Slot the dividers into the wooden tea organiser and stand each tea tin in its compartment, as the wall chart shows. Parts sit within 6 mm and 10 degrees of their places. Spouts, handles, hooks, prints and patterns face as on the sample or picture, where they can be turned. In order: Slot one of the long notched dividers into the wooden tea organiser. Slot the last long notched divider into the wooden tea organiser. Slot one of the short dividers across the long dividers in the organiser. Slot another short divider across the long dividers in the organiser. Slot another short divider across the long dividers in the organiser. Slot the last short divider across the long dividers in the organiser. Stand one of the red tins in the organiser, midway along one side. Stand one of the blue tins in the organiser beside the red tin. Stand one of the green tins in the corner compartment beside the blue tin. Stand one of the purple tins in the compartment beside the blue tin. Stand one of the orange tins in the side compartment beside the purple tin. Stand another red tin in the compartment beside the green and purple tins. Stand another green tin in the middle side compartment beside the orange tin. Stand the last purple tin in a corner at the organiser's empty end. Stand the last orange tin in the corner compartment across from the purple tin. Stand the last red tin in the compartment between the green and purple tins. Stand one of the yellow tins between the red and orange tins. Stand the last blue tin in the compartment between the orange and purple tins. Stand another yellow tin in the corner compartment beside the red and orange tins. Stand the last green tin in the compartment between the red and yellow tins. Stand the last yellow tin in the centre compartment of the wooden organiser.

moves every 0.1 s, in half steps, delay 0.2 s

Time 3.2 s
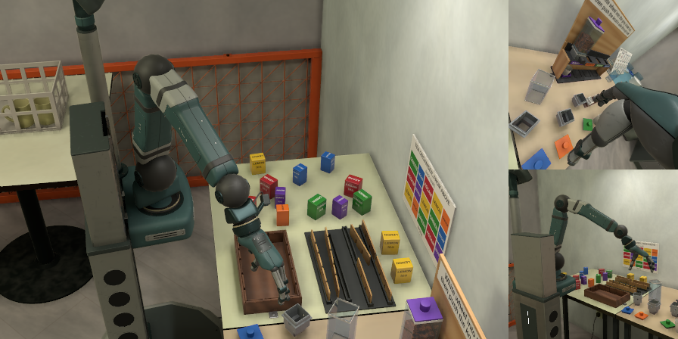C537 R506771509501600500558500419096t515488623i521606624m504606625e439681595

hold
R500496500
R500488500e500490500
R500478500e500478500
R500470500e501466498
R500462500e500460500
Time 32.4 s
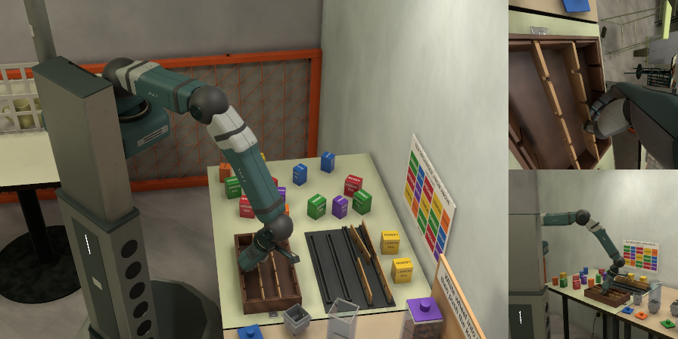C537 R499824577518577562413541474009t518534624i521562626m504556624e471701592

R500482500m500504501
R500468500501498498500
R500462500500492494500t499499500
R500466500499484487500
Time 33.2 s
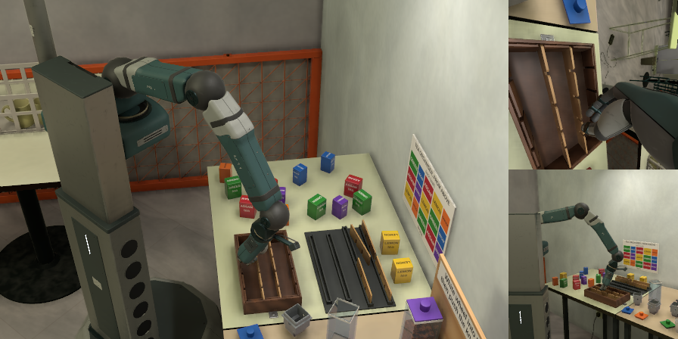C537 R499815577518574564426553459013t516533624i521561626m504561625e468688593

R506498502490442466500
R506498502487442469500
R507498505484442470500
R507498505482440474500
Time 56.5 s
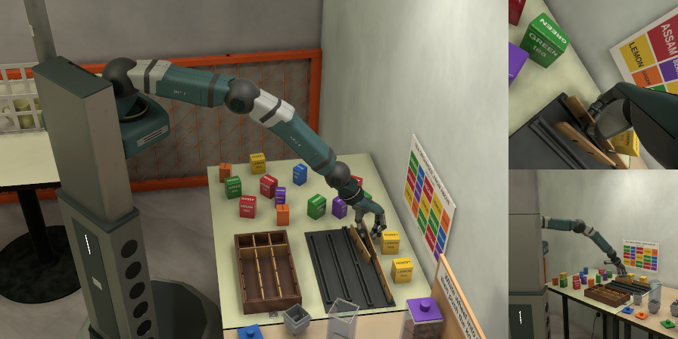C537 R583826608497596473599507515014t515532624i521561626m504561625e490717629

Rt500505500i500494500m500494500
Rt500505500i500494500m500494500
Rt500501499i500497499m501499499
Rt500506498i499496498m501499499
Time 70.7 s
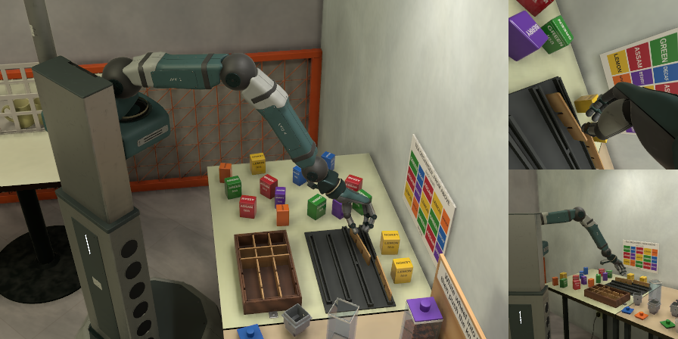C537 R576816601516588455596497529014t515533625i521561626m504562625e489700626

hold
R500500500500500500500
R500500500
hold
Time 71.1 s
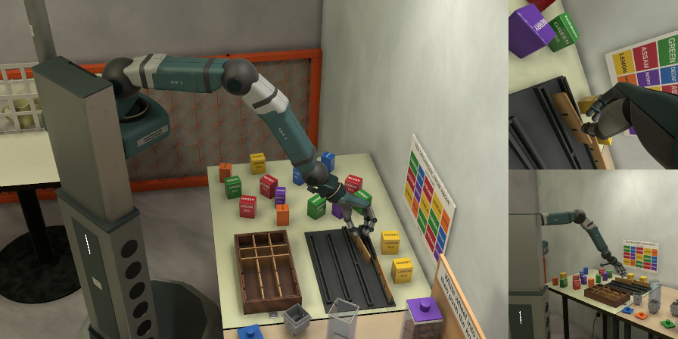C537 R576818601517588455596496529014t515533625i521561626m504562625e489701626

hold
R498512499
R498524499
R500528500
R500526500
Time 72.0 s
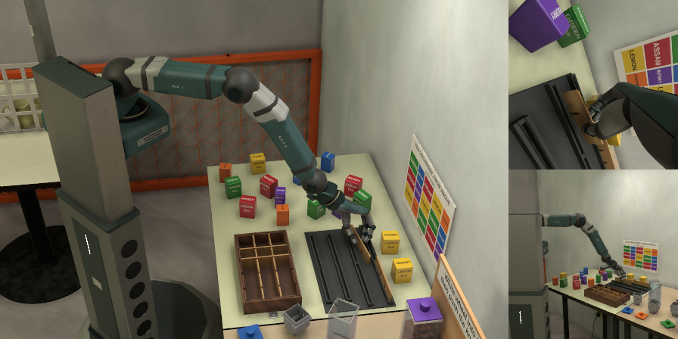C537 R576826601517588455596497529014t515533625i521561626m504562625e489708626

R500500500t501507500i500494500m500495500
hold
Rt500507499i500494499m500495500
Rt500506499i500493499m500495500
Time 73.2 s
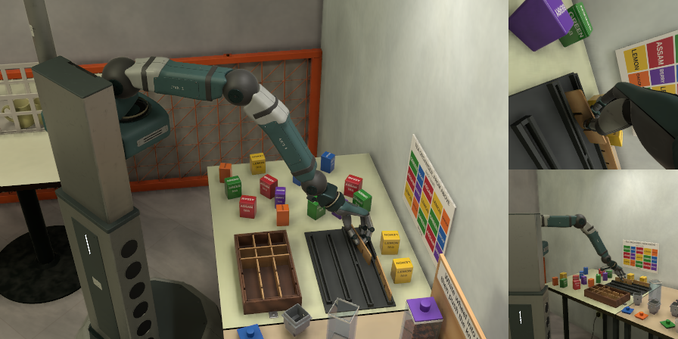C537 R576826601517588455596496529000t515541624i521555625m504556625e489709626

R500458500
R500446500
R498428499
R493412497503502499500
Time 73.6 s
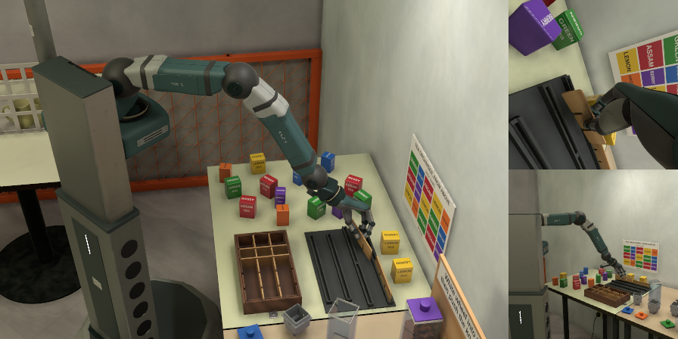C537 R576818601517588455596496529000t515541624i521555625m504556625e489701626

R471412491509512495500
R445424480517524490500
R418454468524536482500
R398480459530544478500
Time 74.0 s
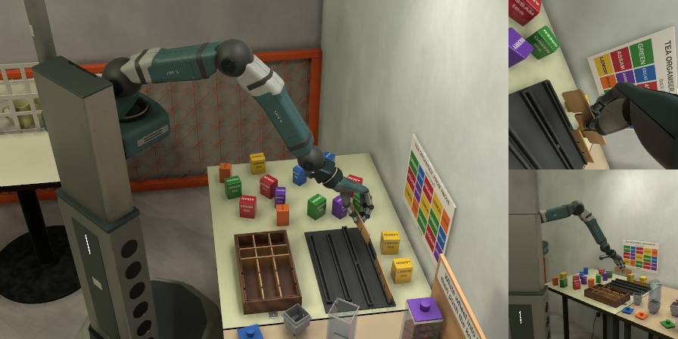C537 R570800600517590459598490520000t515541624i521555625m504556625e484682626

R390496458534546475500
R388500458534548475500
R388502458533546472500
R387502459533546472500
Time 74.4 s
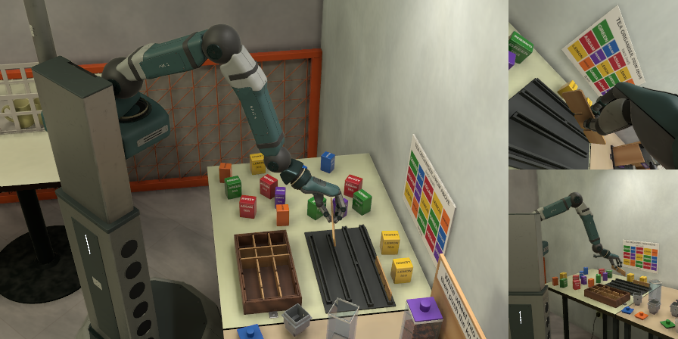C537 R547797592523594475594472482000t515541624i521555625m504556625e477673619

R387504459531546469500
R388504458531546469500
R387504459530546467500
R388506462528546466500
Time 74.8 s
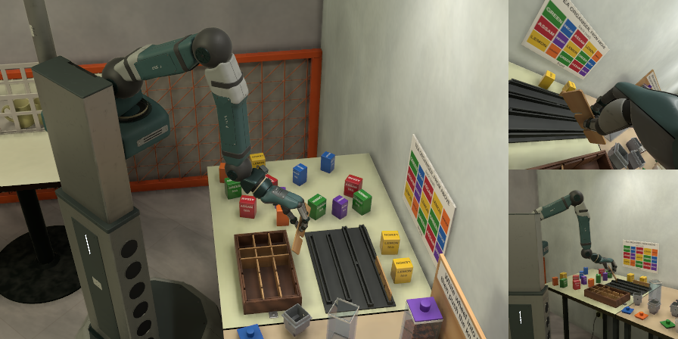C537 R524797585538591487573461444000t515541624i521555625m504556625e472673609

R388506462527546465500
R390506463526546463500
R392508464524546462500
R393510466522544461500
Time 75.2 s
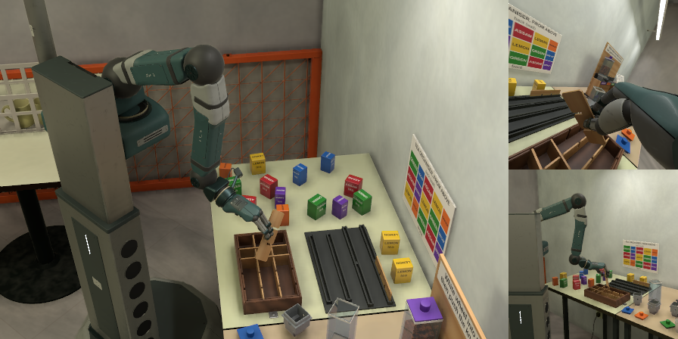C537 R501797578558581489539461417000t515541624i521555625m504556625e467680596

R404522471518540464500
R419534476514534469500
R450540485509520482500
R480538492502508494500
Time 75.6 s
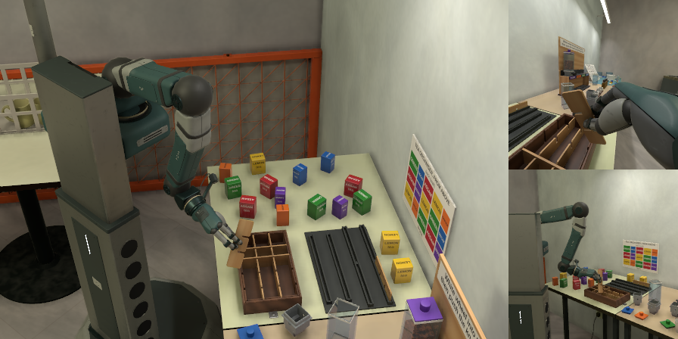C537 R481801572573565481503468405000t515541624i521555625m504556625e460695583

R494526498500502500500
R498514499
hold
hold
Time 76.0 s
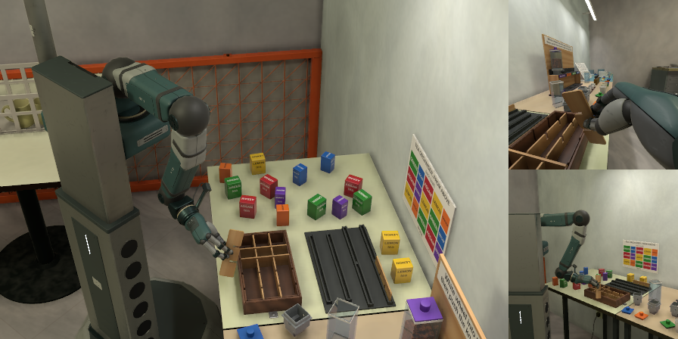C537 R479806571574564479499470405000t515541624i521555625m504556625e459703581

hold
R509506499
R517508500500498500500
R523508501502496501500
R527506502502494501500
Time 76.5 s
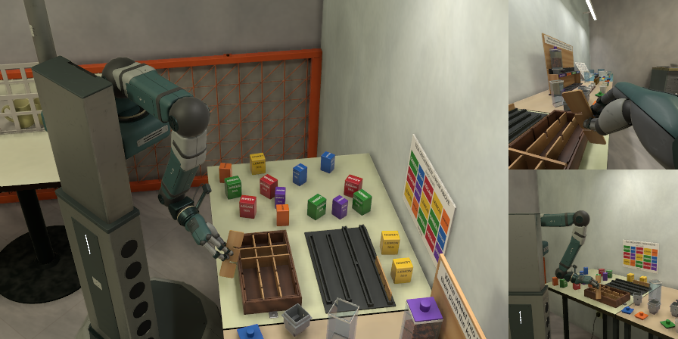C537 R480807570574564479500470405000t515541624i521555625m504556625e460703581

R533504502500494500500
R537502500500492500500
R539506500500492500500
R538512502500492500500
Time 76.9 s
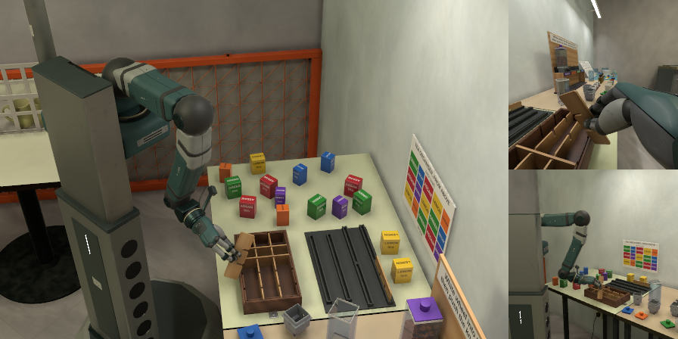C537 R486809571575564483504470405000t515541624i521555625m504555625e463702584

R535518503500494500500
R532520500501494498500
R528522500501496498500
R522522500500496500500
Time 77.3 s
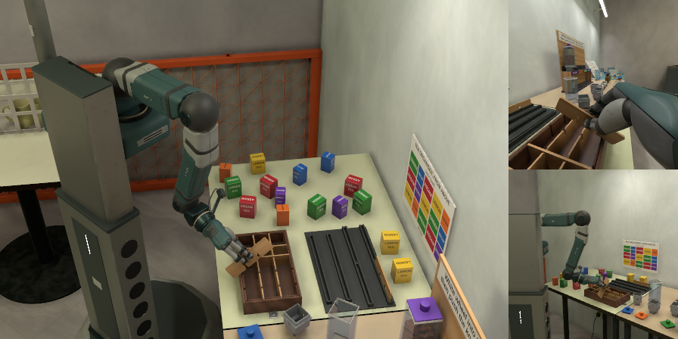C537 R494811571576564487509470405000t515541624i521555625m504555625e467704587

R516518498
R512514498500498500500
R506508500
R504500500
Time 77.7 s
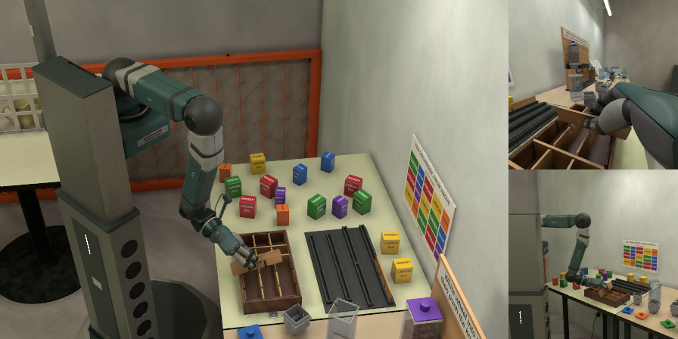C537 R498816571576564489511470405000t515541624i521555625m504555625e468707588

R503486499
R504474500504500501500
R512474496517500511500
R523480492531502521500
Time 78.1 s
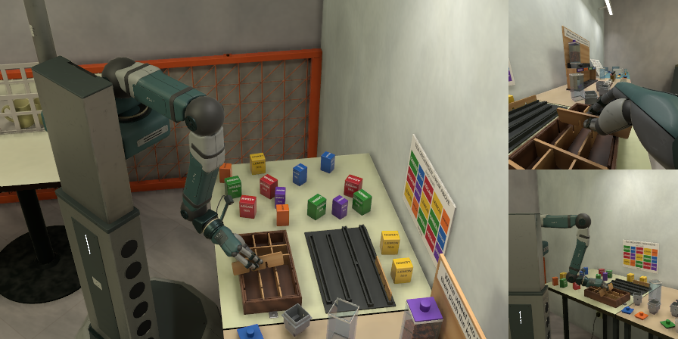C537 R499814570576564489512471405000t515541624i521555625m504555625e468704588

R529488488538502528500
R530494488541502531500
R523500492533502526500
R514506493521502517500
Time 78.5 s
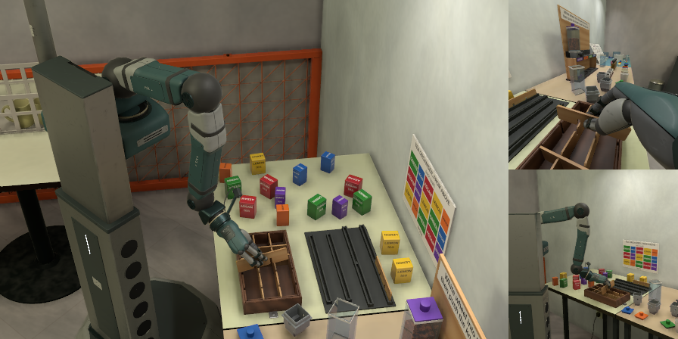C537 R504811569565576505513495401000t515541624i521555625m504556625e466685592

R506508496512502509500
R501506498
R500504500
hold
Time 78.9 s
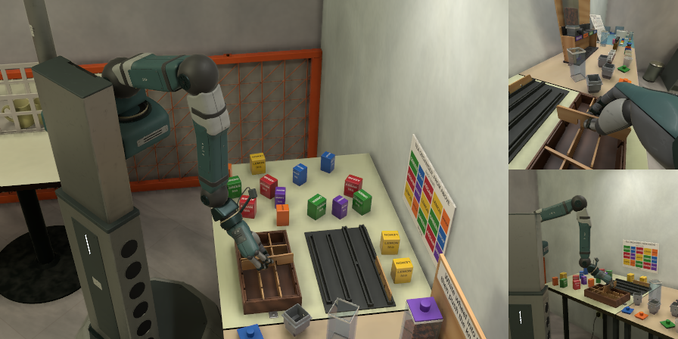C537 R506813568556581515511511401000t515541624i521555625m504556625e466681594

hold
hold
R500504496506504502500
R499510491511506504500
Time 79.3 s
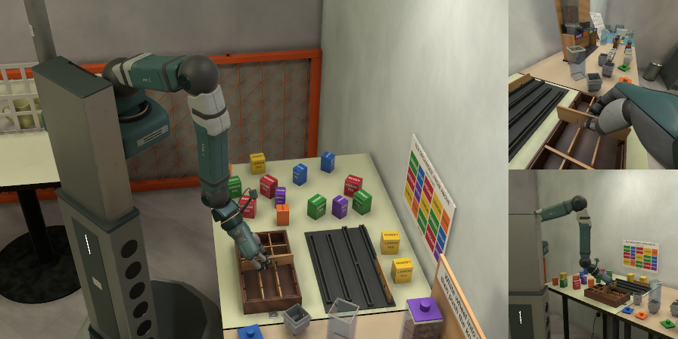C537 R506813568556581515511511401000t515541624i521555625m504556625e466681593

R501512492511506504500
R500510496509504504500
R499506497
R499504497502500501500
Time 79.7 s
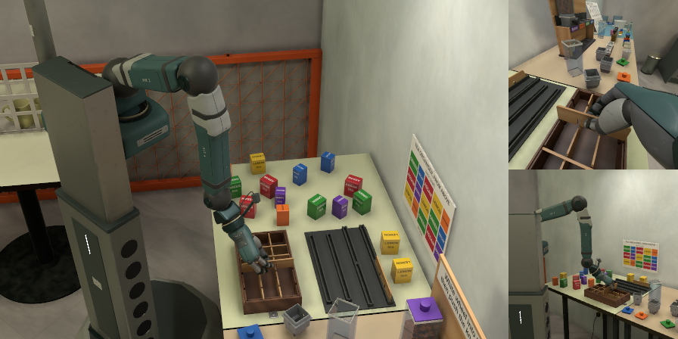C537 R507815567555582519506518402000t515541624i521555625m504556625e465681593

hold
R500502500500500500500
hold
hold
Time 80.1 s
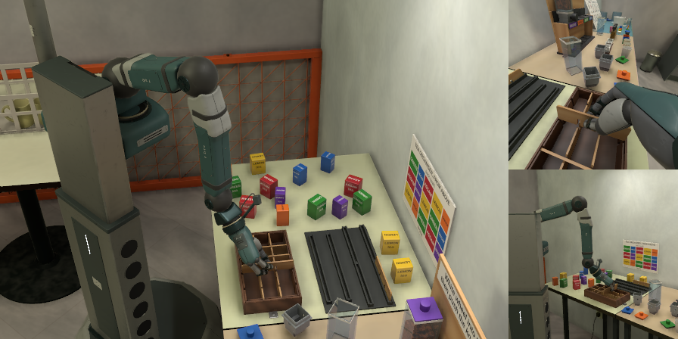C537 R506816567554582519506519402000t515541624i521555625m504556625e465682593

R499502502
R499506502502500501500
R501512503
R501518503
R498520506
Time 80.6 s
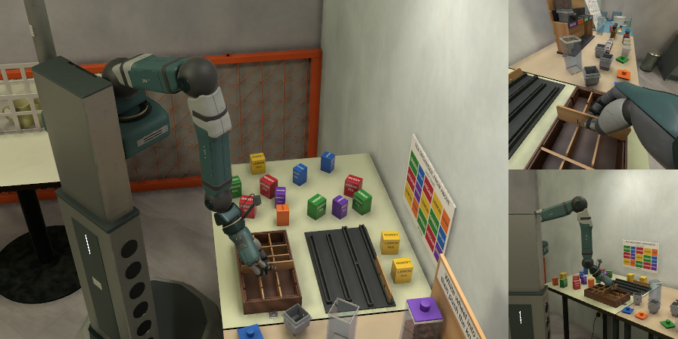C537 R506817567554582519506520402000t515541624i521555625m504556625e466683593

R497520507
R500518506
R500514504
R499508502500500500500
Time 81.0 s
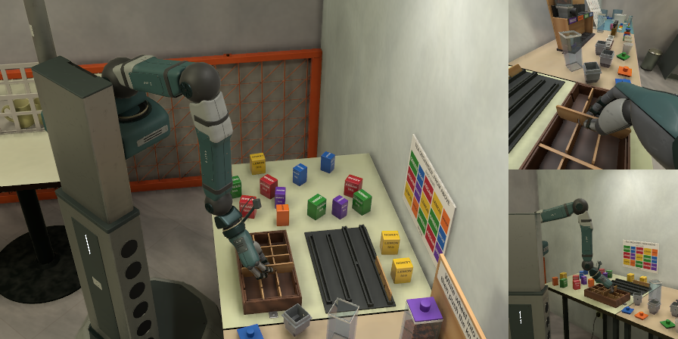C537 R506821568554582520506520402000t514541624i521554625m504556625e467687592

hold
hold
Rt502509497i500494498m501496498
Rt501503499i500498499m500499499
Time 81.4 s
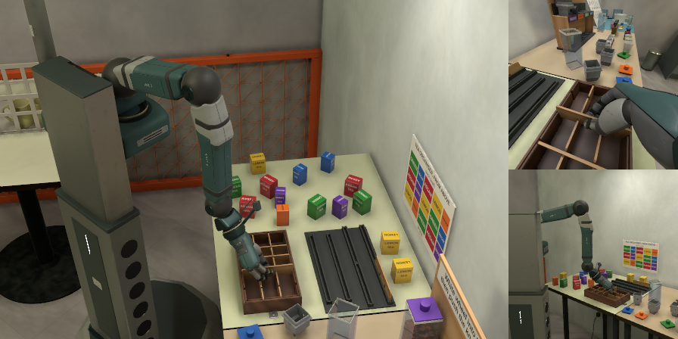C537 R506822568554582520506519402000t514541624i521554625m504556625e467688592

Rt500499500i500501500m500501500
Rt500497500i500503500m499503500
Rt500495500i500505500m500505500
Rt500493500i500507500m500507500
Rt501495500i500504500
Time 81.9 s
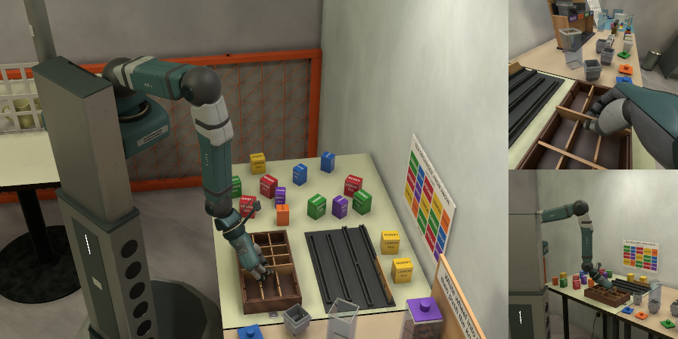C537 R506822568554582520506519402004t514538624i521556625m504558625e467688592

Rm500506501
R500498500m500505501
R500484500m500505501
R500468500500498500500
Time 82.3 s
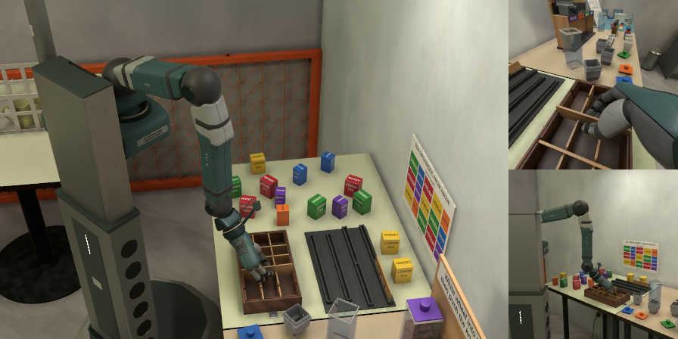C537 R506822569554582520506519402014t515533624i521561625m504562625e467688592

R503462497492492503500m500499500
R505466493484482507500m500496500
R506478490474470511500m500495500
R509490488466460516500
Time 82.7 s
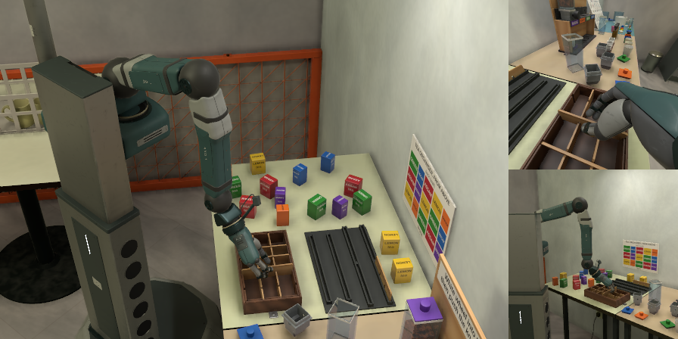C537 R506816568552583519510516402015t515533624i521561625m504565625e465681593

R508500490470464516500
R505506493478476511500
R503512497488488504500
R501516498
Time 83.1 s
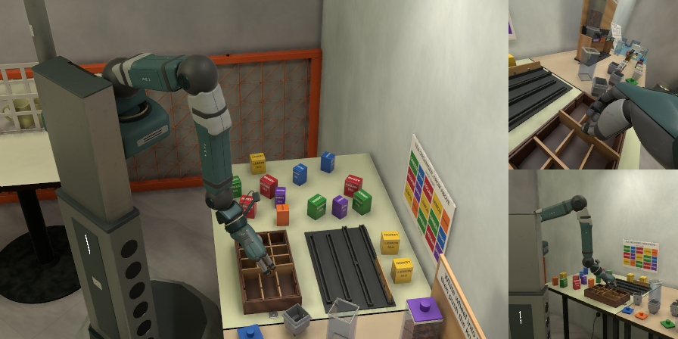C537 R507815565538592512534498406013t515533624i521561625m504561625e465682593

R500520500
R500518500500500500500
R500516500
R500514500
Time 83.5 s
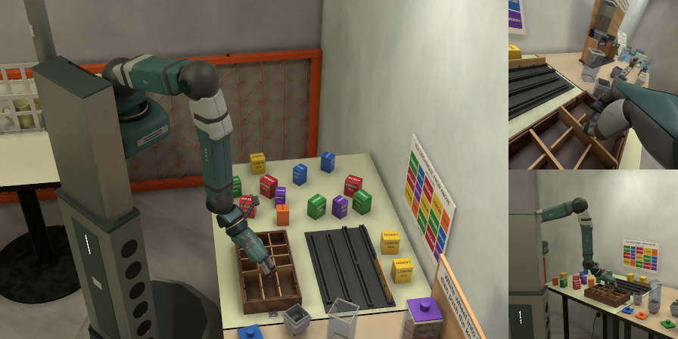C537 R507818565537592509537494407013t515533624i521561625m504561625e466685592

R500510500
R500508500
Rt498499500
hold
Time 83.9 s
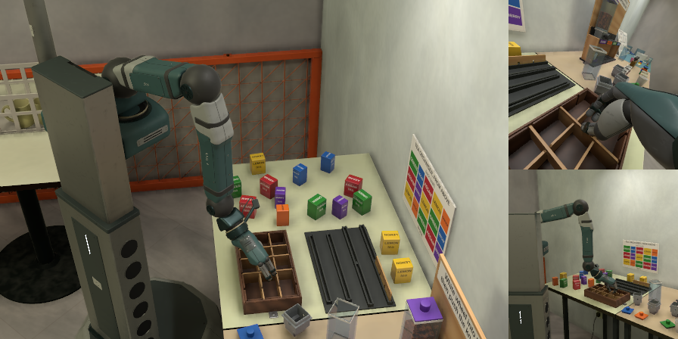C537 R507820565537592509538494407012t516533624i521561625m504561625e467687592

hold
R500490500t498498501
R504470500499498502500
R530450499490486503500
R557448503481472505500t500501500
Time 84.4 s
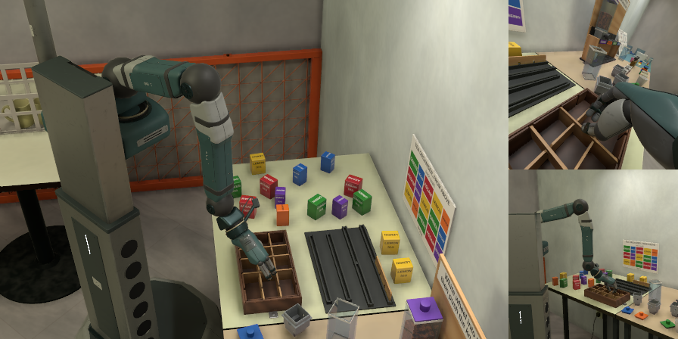C537 R508817565536593510538495408014t515532625i521561625m504561625e466684593

R588466505470460510500
R612488506463452511500
R622498507458450509500
R621500509456450508500
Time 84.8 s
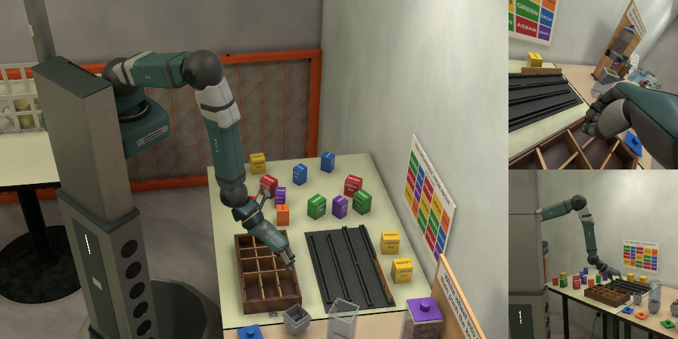C537 R525810565529596499563480424014t515532625i521561625m504561625e470681599

R619500510454454508500
R620502511454456508500
R621502509452458507500
R619502510452460507500
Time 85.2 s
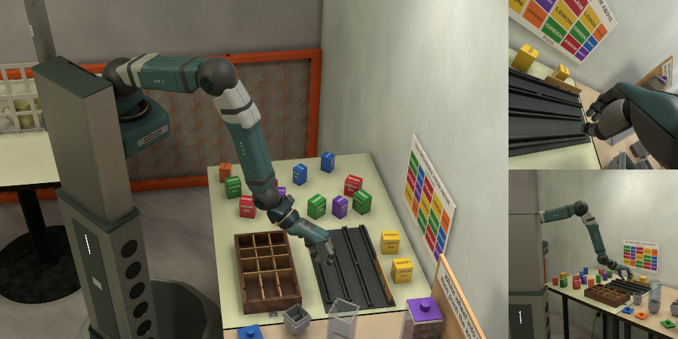C537 R551810565526594476585466461013t515532625i521561625m504561625e478691605

R619504510450462506500
R616506512451464504500
R597520510458472503500
R572532507470480501500
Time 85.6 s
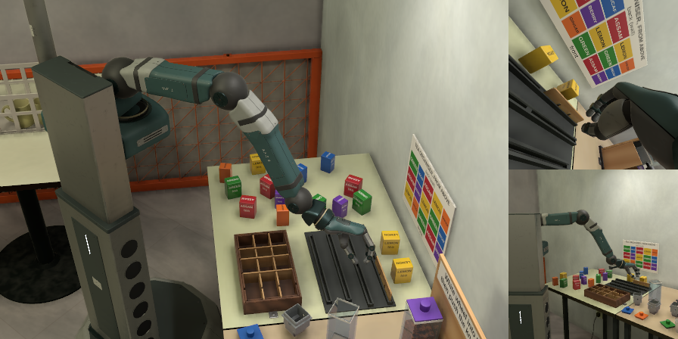C537 R577811566531582452593464500013t515532625i521561625m504561625e484706611

R539534505483490500500
R514530503492496499500
R501522503
R499514502
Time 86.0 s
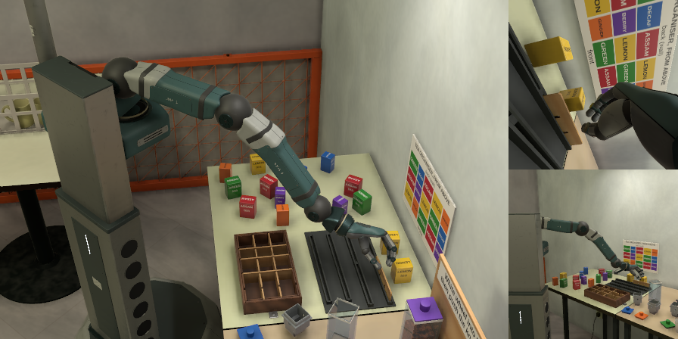C537 R587817566536574443593466514013t515533625i521561625m504561625e485722613

R499506502
hold
hold
R500512500
R499526502
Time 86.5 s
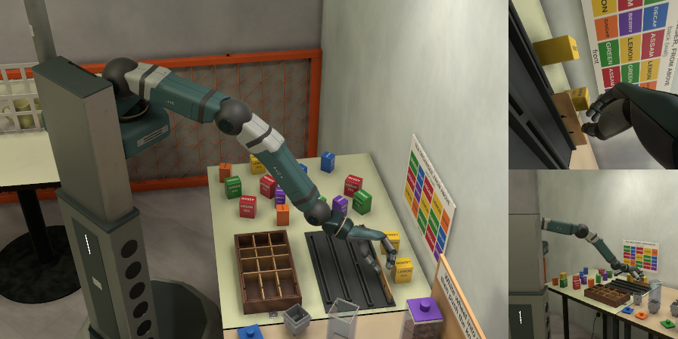C537 R587818567536574443593466514013t515533625i521561625m504561625e484724614

R497532501
R500526500
R500524500
R499520502
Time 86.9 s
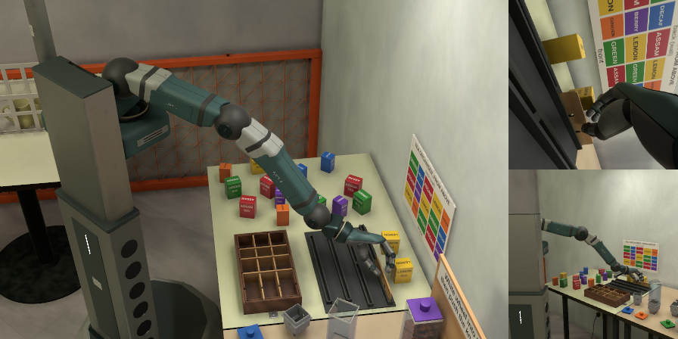C537 R587824567536574443593466514013t515533625i521561625m504561625e483731614

R499512502
hold
hold
Rt501506500i500496501m500495500
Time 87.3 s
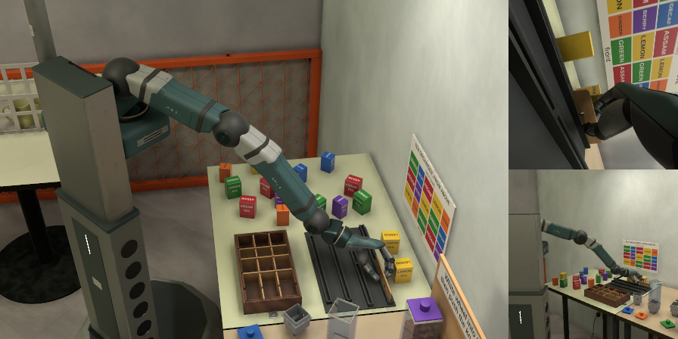C537 R587827567536574443593466514013t515533625i521561625m504561625e482735615

hold
Rt500506500i500495500m500495500
Rt500506500i500493500m500494500
Rt500502500i500493500m500499500
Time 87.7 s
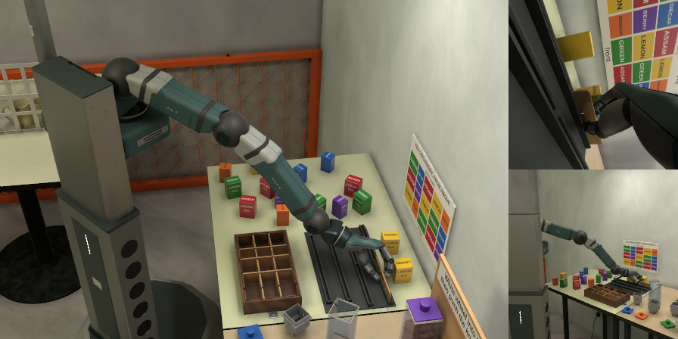C537 R587827567536574443593466514005t515537625i521558626m504557626e482735615

Rt500504498i500497498m500498498
Rt501509496i500496497m500497497
Rt502514494i499494496m500495497
hold
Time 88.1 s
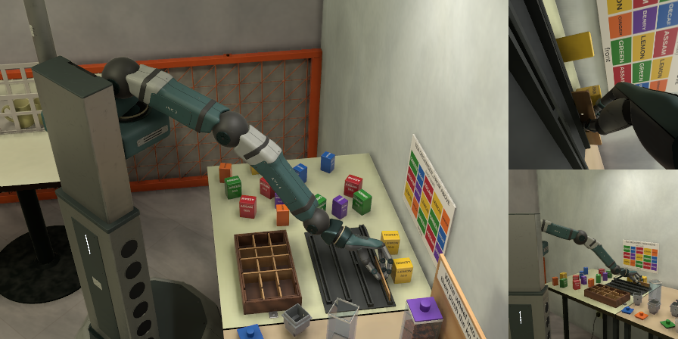C537 R587827567536574443593466514001t515538625i521553626m504556625e482735615

R500496500
R502486501
R502474501
R500460500
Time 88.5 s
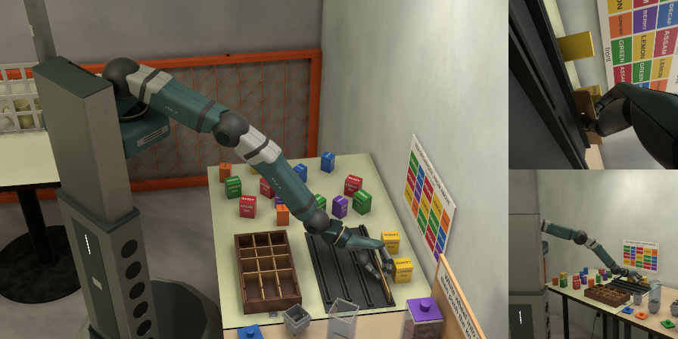C537 R586827567536574443593466514000t515540624i521554625m504556625e483733614

R500448500
R498428499
R494412498503502499500
R475410497508506497500
